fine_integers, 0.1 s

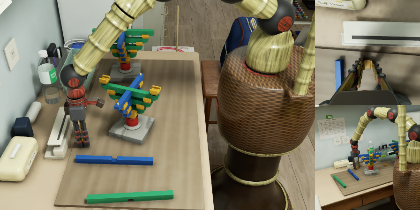R 735 164 38, 0 0 -100, 4 -100 0, 29. Camera 493 1158 955, -3 -79 -61, -100 4 0
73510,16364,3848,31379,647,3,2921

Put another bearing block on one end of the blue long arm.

73531,16357,4583,31388,646,20,126
